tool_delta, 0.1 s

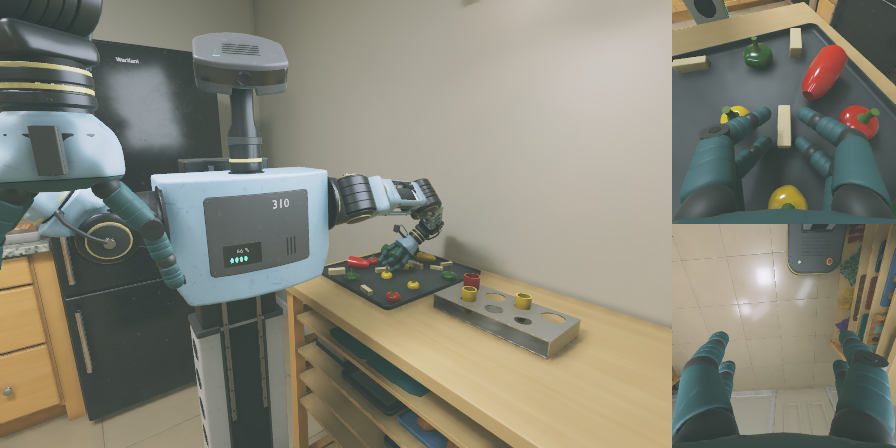R -208 111 266, 0 100 0, 84 0 54, 112, tips 19 -66 131, 19 66 131, -19 66 131, -19 -66 131. L 177 439 1193, -75 65 -16, -20 0 98, 26, tips 19 22 131, 19 -21 131, -19 -21 131, -19 21 131. Base. Camera 1330, 0 23 97, 100 1 0

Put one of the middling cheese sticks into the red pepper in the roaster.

R500500500500500500500 L500500500500500500495t500496500i500505500m500504500r500495500 B500500500
